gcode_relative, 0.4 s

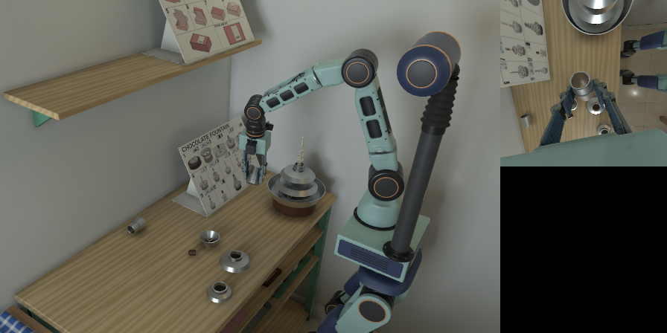R 472 48 1046, 5 -15 -99, -98 -20 -2, 45. Base. Camera -223 1291 1897, 43 -75 -50, -85 -53 6

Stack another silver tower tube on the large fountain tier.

G91 G1 X-18.4 Y-95.8 Z45.1 A-13.4 B-2.7 C-6.0 S33.3
